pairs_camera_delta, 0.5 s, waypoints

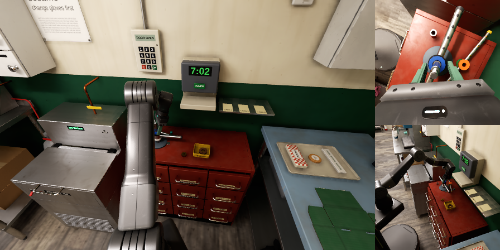R -191 33 1012, -32 81 49, -35 -58 74, 52. Base. Camera 756, 0 -79 -62

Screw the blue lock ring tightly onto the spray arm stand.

position x=-6 y=-2 z=+3 rotation rx=-0.1 ry=-50.4 rz=-39.4 | base forward=+0 left=+0 turn_left=+0.0
